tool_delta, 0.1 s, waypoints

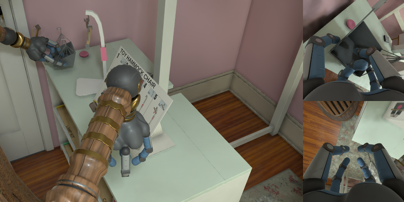R -42 745 606, -1 100 0, 99 1 13, 43, tips 0 -31 178, 31 0 179, 0 31 179, -31 0 179. L -433 970 1460, 69 62 38, 54 -79 30, 0, tips 0 15 179, 67 0 180, 0 26 113, -68 0 180. Base. Camera 1038, 3 65 76, 100 -5 0

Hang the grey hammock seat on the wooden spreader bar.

R499500500500500499499t500500500i500500500m500499500r501500500 L456517492502488505501i486501499m500500500r513500499 B500501500
